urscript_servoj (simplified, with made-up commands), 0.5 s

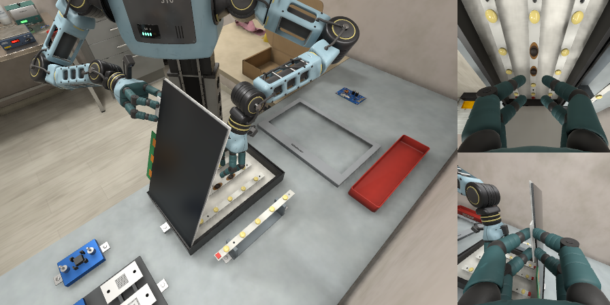R joints 27 44 -59 138 4 -26 111, 396 59 276, 54 84 -7, 80 -49 34, 0, tips 19 -8 130, 19 4 129, -19 7 130, -19 -6 130. L joints 28 75 -51 130 60 -58 -78, 409 215 85, 32 -28 -91, 66 75 0, 23, tips 19 20 131, 19 -20 131, -19 -20 131, -19 20 131. Torso joints 739. Base. Camera 814 309 645, -63 -12 -76, -14 99 -3
right: servoj([0.4677, 0.7708, -1.0339, 2.4095, 0.0649, -0.4624, 1.9429])
right: rq_move(255)
right: set_thumb([0.019, -0.008, 0.130])
right: set_index([0.019, 0.004, 0.129])
right: set_middle([-0.019, 0.007, 0.130])
right: set_ring([-0.019, -0.006, 0.130])
left: servoj([0.4928, 1.3007, -0.8937, 2.2619, 1.0516, -1.0082, -1.3684])
left: rq_move(202)
left: set_thumb([0.019, 0.020, 0.131])
left: set_index([0.019, -0.020, 0.131])
left: set_middle([-0.019, -0.020, 0.131])
left: set_ring([-0.019, 0.020, 0.131])
set_torso([0.739])
set_base([0.000, 0.000, 0.0000])

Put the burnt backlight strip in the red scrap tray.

right: servoj([0.4727, 0.7720, -1.0353, 2.4097, 0.0694, -0.4666, 1.9422])
right: set_thumb([0.019, 0.013, 0.119])
right: set_index([0.019, -0.016, 0.118])
right: set_middle([-0.019, -0.022, 0.111])
right: set_ring([-0.019, 0.022, 0.112])
left: servoj([0.6833, 1.0167, -0.9999, 2.0608, 1.0628, -1.3961, -1.3881])
left: rq_move(201)
